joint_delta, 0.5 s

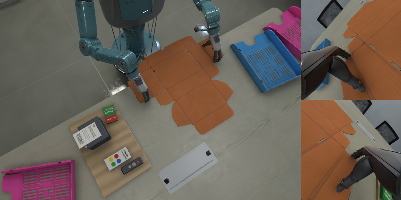R joints 53 18 -35 96 23 -86 25, 608 -133 767, -5 -1 -100, 98 20 -6, 96, tips 15 -12 123, 21 106 124, 4 108 125. L joints 27 33 -6 120 22 -94 30, 517 322 768, -6 -1 -100, -98 -21 6, 96, tips 15 12 123, 21 -106 124, 4 -108 125. Torso joints 182. Base. Camera 1000 -227 1744, -31 12 -94, 34 94 0

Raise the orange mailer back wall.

R434607574580559494479500i500499500m500497501 L547428391521430447538500i500501500m500503501 B500500500
